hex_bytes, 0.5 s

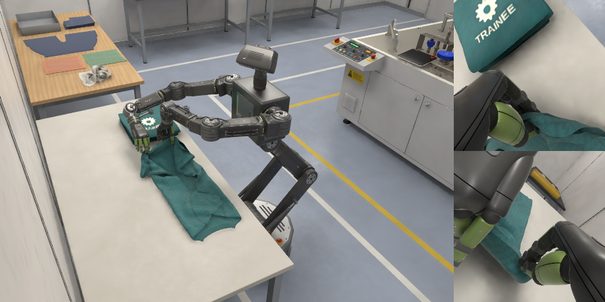R -384 1172 1638, 14 95 -29, 49 -32 -81, 0, tips 16 45 124, 22 50 126, 7 52 127, -13 47 121, -28 49 109. L -269 1172 1707, 17 94 -31, 49 -35 -80, 0, tips 16 -31 123, 21 -45 124, 5 -44 124, -12 -47 122, -28 -103 103. Base. Camera 1274, 1 58 81, 100 -2 0

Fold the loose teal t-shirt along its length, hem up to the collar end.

7FF8107F4800800800FFF8008008008008008008008008008008008008008008007FF8067FF800800800FFF800800800800800800800800800800800800800800800800800800
